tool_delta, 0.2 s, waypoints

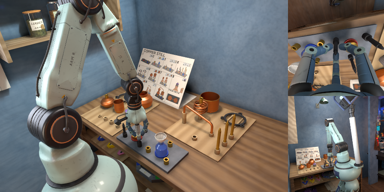R -73 613 736, 1 100 -1, -10 1 100, 19, tips 0 -18 146, 15 9 146, -15 9 146. Base. Camera 1472, -4 49 87, 100 8 0

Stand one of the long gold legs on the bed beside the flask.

R500500491500500500504t500497500i503501500m497502500 B500500500
